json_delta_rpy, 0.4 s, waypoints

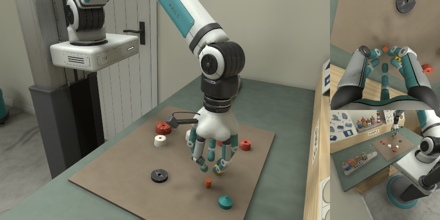R 645 -299 907, 0 0 -100, 40 92 0, 30, tips 0 -23 147, 22 -7 147, 14 19 146, -13 19 147, -22 -7 147. Base. Camera 741 -794 1292, -36 82 -44, 91 41 1

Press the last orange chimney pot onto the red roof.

{"arm": {"position": {"x": -0.4, "y": 0.9, "z": -8.5}, "thumb": {"thumb_x": 0.0, "thumb_y": -0.1, "thumb_z": 0.0}, "index": {"index_x": 0.1, "index_y": 0.1, "index_z": 0.0}, "middle": {"middle_x": -0.4, "middle_y": -0.5, "middle_z": 0.0}, "ring": {"ring_x": -0.1, "ring_y": 0.0, "ring_z": 0.0}, "little": {"little_x": 0.3, "little_y": -0.4, "little_z": 0.0}}, "base": {"forward": -0.1, "left": 0.2, "turn_left": 0.0}}
